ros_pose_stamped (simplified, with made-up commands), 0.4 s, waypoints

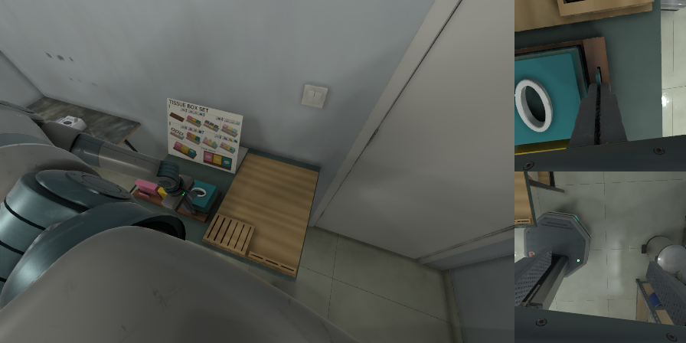R 351 -329 551, 0 0 -100, 0 -100 0, 128. L 275 470 69, 0 0 -100, -98 -19 0, 3. Base. Camera 116 38 838, 50 30 -81, 52 -86 0
right_pose: {position: {x: 0.3515, y: -0.3289, z: 0.5509}, orientation: {x: 1.000, y: 0.000, z: -0.001, w: 0.001}}
right_gripper: {position: 0.1280}
left_pose: {position: {x: 0.2749, y: 0.4702, z: 0.0686}, orientation: {x: 0.772, y: -0.635, z: 0.002, w: 0.001}}
left_gripper: {position: 0.0027}
base: {forward: 0.0000, left: 0.0000, turn_left: 0.000}

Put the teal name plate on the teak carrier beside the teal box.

right_pose: {position: {x: 0.3515, y: -0.3288, z: 0.5509}, orientation: {x: 1.000, y: 0.000, z: -0.001, w: 0.001}}
left_pose: {position: {x: 0.2741, y: 0.4717, z: 0.0583}, orientation: {x: 0.772, y: -0.635, z: 0.001, w: 0.000}}
left_gripper: {position: 0.0000}
base: {forward: 0.0000, left: 0.0001, turn_left: 0.000}
